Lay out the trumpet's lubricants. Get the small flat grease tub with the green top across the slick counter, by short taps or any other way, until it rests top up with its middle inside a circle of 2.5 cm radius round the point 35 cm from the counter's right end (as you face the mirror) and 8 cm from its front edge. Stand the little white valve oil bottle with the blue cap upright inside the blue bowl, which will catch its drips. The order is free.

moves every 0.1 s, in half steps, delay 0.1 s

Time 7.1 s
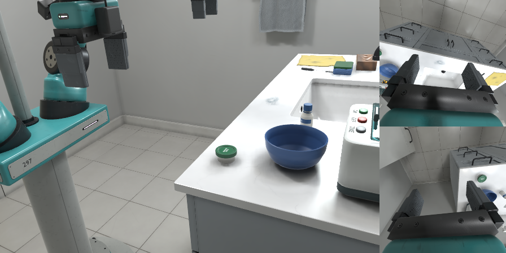C524 R463530374501600500541500591094 L512525514500600500541500591094

hold
R510508505
R523520514499498498493
R542538527
R557552538499496496495
R569562543498496494500
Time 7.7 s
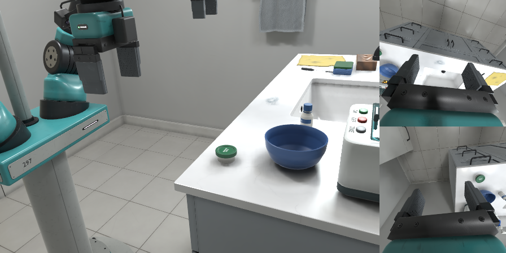C524 R472537380502600499539500592082 L512525514500600500540500591094

R568560545498496494495
R571564545498494494500
R571564545498494494497
R572564546498494494500
R569562543499494493500
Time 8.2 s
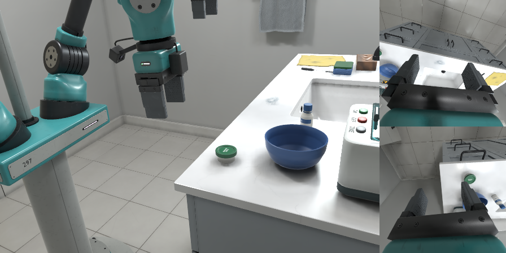C524 R491554392507600497535500594074 L512525514500600500541500591094

R572564546499494493500
R572562546498494494500
R569560543498494494500
R562556539
R549546532499498496500
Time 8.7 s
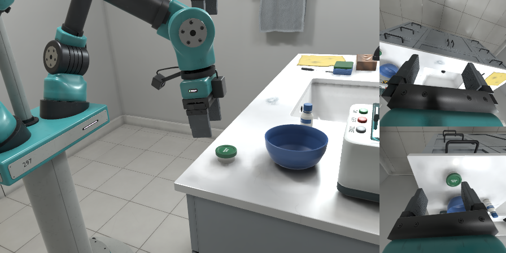C524 R511572405512599496530500595074 L512525514500600500541500591094

R535532522
R520516511
hold
hold
R500504500
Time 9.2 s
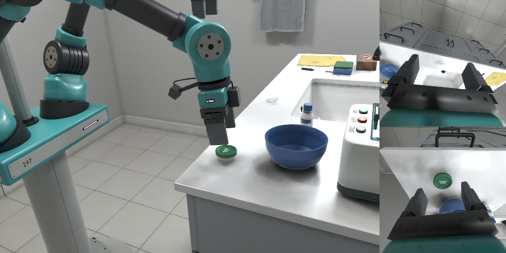C524 R515575408513599496529500596074 L512525514500600500541500591094

R503520500
R504538499500498500500
R504546499
R506546498500500500490
R504540499
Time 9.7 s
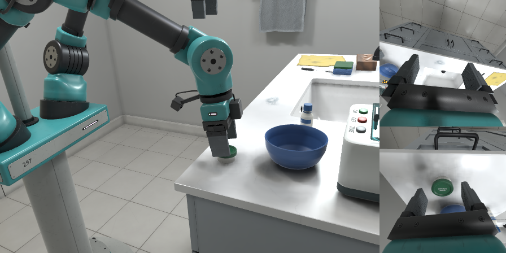C524 R516585407513599496529500596074 L512525514500600500541500591094

R504528499
R503514500
R500504500
hold
R500500500500500500481
